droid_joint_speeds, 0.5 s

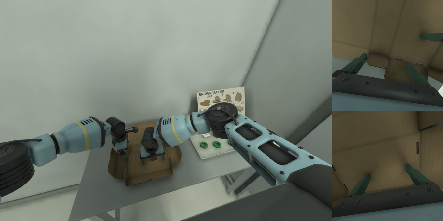R joints 96 9 -117 78 86 -61 72, 471 -34 15, 1 0 -100, 0 -100 0, 99. L joints 94 17 -106 65 90 -66 -40, 555 107 45, 2 -5 -100, -100 0 -2, 110. Torso joints 490. Base. Head -15 37. Camera 132 -22 627, 77 -20 -61, -25 -97 0

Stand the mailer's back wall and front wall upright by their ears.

[0.00, 0.00, 0.00, 0.00, 0.00, 0.00, 0.00, 0.09, 0.06, 0.07, 0.04, 0.15, 0.07, -0.11, 0.06, 0.00, 0.000, 0.000, 0.000, 0.000, 0.00, 0.00]
